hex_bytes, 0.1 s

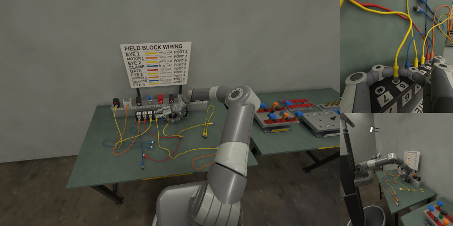R -19 779 657, -61 78 -15, -79 -62 1, 7, tips 0 -17 157, 30 102 174, 0 13 159, -30 98 175. Base. Head -8 47. Camera 815, 0 73 68, 100 0 0

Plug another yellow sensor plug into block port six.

7DF8037FE800800800FFF800800800800800800800800800800800800800800800800800
